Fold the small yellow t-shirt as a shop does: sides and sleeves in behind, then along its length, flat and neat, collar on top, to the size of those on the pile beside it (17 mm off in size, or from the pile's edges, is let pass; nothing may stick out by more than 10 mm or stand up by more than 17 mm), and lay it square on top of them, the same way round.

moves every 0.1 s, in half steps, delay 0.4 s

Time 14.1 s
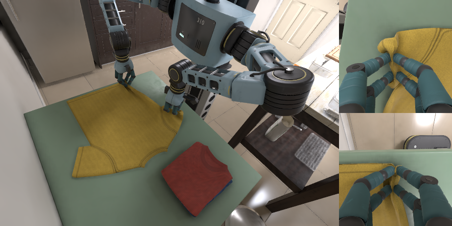C549 R464640417507600506578491562000t519492631i519508632m481503631r481487631e438557481 L522635371503600506454507411000t519502631i519486631m481491632r481507632e575552322

R491488495509500489500 L473466479508518494500
R491488495508500488500 L472468478508518494500
R491488492508500488500 L469470475509520492500
R491488492509500487500 L467472474509520492500
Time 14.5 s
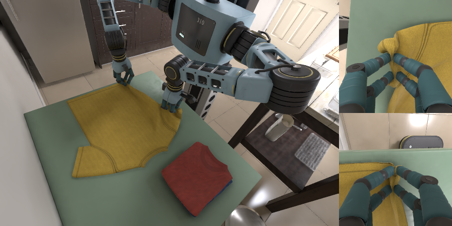C549 R463638416514598511577482561000t519492631i519508632m481503631r481487631e438557480 L518628368508599512445514418000t519502631i519486631m481491632r481507632e575550322

R489488491511500488500 L461476471509520492500
R488490492511500488500 L460478470508520494500
R487492491509500489500 L458482469508522494500
R487492491511500488500 L458488469508522491500
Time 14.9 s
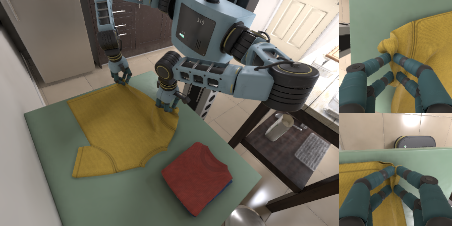C549 R461636415521596516575473560000t519492631i519508632m481503631r481487631e439558477 L513623364514598516437521426000t519502631i519486631m481491632r481507632e572550323

R487494491511500488500 L457492467508522491500
R487496491509500487500t500526484 L457496467508520491500e447502515
R491498492 L469498475505516494500
R497498497504500495500 L482500487
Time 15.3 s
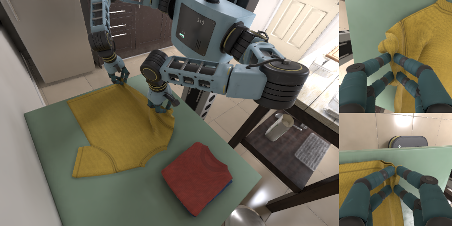C549 R459634413528593522573464558000t519492631i519508632m481503631r481487630e439559473 L506620358521596519429528435000t519502631i519486631m481491632r481507632e565550324

hold
hold
hold
hold
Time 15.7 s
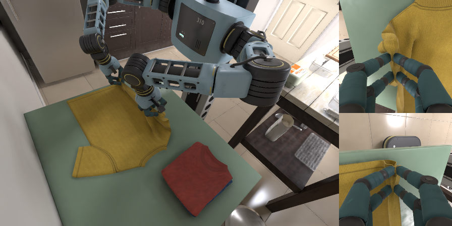C549 R457634411533590526571457557000t519493631i519508632m481503631r481487630e439560470 L500619354527594521424534444000t519502631i519486631m481492632r481507632e558550326

hold
R497498497501500496500 L488500489501508496500
R491496495505500491500 L474500478504514493500
R488498492508500488500 L464506471505518491500
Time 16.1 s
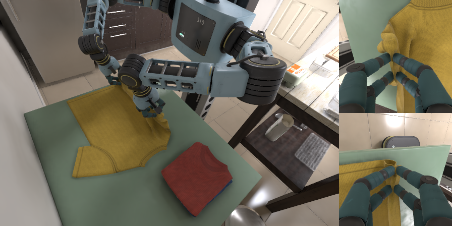C549 R457634412533590527571457556000t519493631i519508632m481503631r481487630e439560470 L500620354527594520424534444000t519502631i519486631m481492632r481507632e558550326

R487502491511500488500 L461514471505520491500
R489504491509500489500 L463518473505520491500
R492504493509500489500 L469522475504520490500
R494504495508500488500 L472524478504520490500
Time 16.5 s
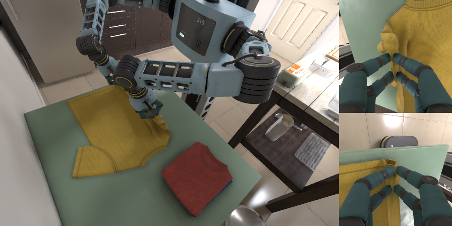C549 R456634411537588529569453555000t519493631i519508632m481503631r481487630e440561468 L496620350531593520422537450000t519502631i519486631m481492632r481507632e553551328

R494506495508500488500 L473528482504520490500
R494508495509500489500 L475530483504518490500
R494508495508500491500 L479532484502518491500
R495508496508500491500 L482532487502516491500
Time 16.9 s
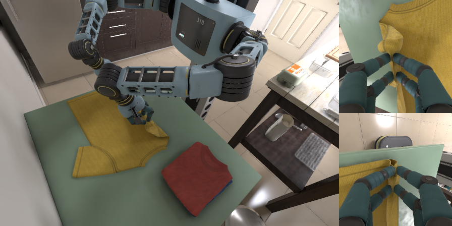C549 R454634409544583534565444552000t519493631i519508632m481503631r481487630e441564463 L490624345541589519419545462000t519502631i519486631m481492632r481507632e543556332

R497510497508500491500 L487532491501516493500
R498510499508500491500 L488530492502516494500
R498510499507500492500 L491530495502516494500
R498508499507500492500 L494530495501514493500
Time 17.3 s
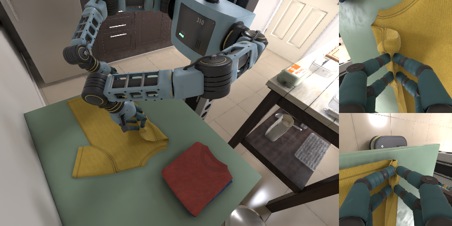C549 R453636408548579538562439549000t519493631i519508632m481503631r481487630e442567458 L486629342547587517419550470000t519502631i519486631m481492632r481507632e535561338

R500508500507500492500 L495530496501514493500
R502508501507500492500 L498528499501512493500
R502508501505500494500 L499524502500512494500
L502516501500508497500
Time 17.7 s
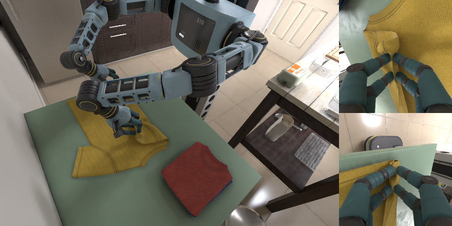C549 R452637408552575541558433547000t519493631i519508632m481503631r481487630e444570454 L484634341552584514419554478000t519502631i519486631m481492632r481507632e529566344

L503508503
L504502501500502500500
hold
hold
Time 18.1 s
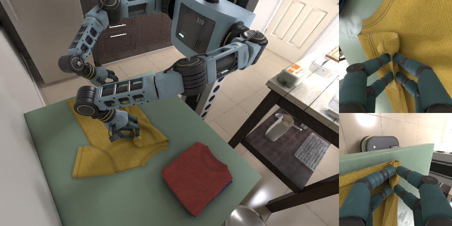C549 R452639408555571544556430544000t519493631i519508632m481503631r481487630e446572452 L483639341556582511419557484000t519502631i519486631m481492632r481507632e525571350

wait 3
L506496502
hold
hold
L506498502
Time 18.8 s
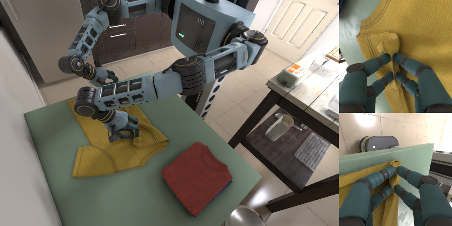C549 R452639408555571544556430544000t519493631i519508632m481503631r481487630e446572451 L483639341556582510419557485000t519502631i519486631m481492632r481507632e524571350

hold
hold
hold
R502496501t500522487i500466476m500469476r500532480 L503496500t499480486i500533480m500535475r500467476
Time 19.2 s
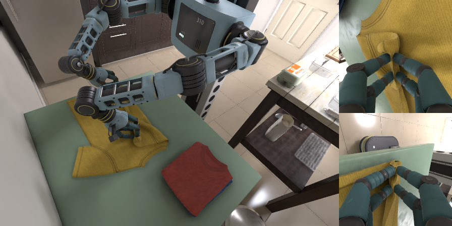C549 R452639408555571544556430544000t519493631i519508632m481503631r481487630e446572451 L484639341556582510419557485000t519502631i519486631m481492632r481507632e525571349

R500494500t500507494i500484489m500488490r500516491 L503494500t499496495i500517491m500516489r500485490
R500490500t500488500i500509498m500513499r500495499 L501492498t499517500i500496499m500492498r500510498
R500490500t500482501i500518500m500522500r500486501 L500492500t500522501i500487501m500482499r500519500
R498490499t500480502i500521501m500524501r500483502 L500492500t500524501i500483502m500480500r500521500
R498490499t500489501i500514501m500517501r500488502 L500492500t500513501i500488502m500486501r500514501
